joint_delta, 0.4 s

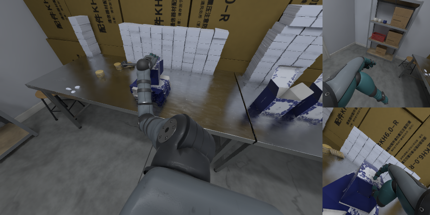R joints 38 27 52 92 -30 -64 10, 348 -691 214, 13 -52 -84, 14 -83 53, 55, tips 18 34 114, 23 70 124, 4 139 114, -16 134 108, -35 118 92. L joints 91 46 -68 136 48 -92 135, 452 56 309, 45 -60 -66, -81 -58 -3, 96, tips 15 12 123, 21 -106 124, 4 -106 125, -13 -107 122, -28 -104 102. Torso joints 652. Camera 78 -79 545, 20 -66 -72, -96 -29 0

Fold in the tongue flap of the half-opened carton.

R380440557776650422377504t501501500i499511501m500500500r500500500l501501500 L499501500501499500501500
